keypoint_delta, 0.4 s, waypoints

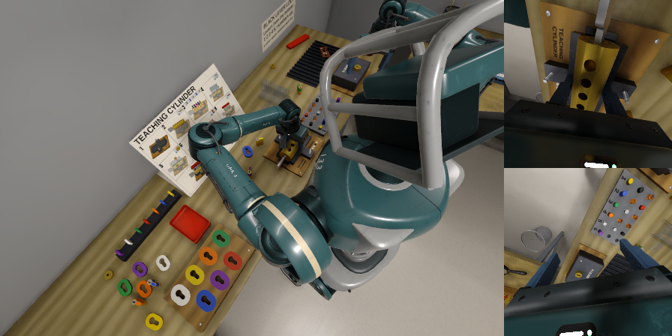R 379 598 718, -1 100 1, -99 -1 -10, 110. L 116 775 513, 18 98 5, -80 12 59, 52. Base. Camera 823, -6 88 47, 100 7 0

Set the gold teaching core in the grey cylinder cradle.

R498502500499500500499500498 L499497500489503507512498490 B500500500
